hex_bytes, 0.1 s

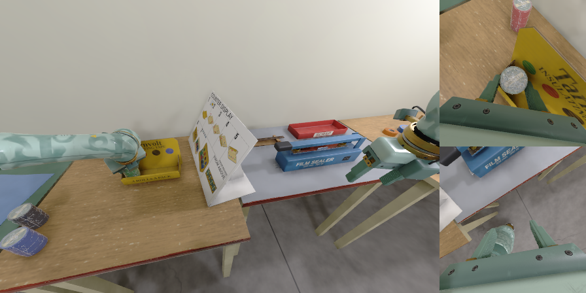R 370 291 229, 2 98 17, 99 0 -11, 70. L -358 427 395, -43 82 38, 67 1 75, 51. Base. Camera 1363, 0 64 77, 100 0 0

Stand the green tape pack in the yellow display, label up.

8008008008008008005D17F0800813800800800934800800800
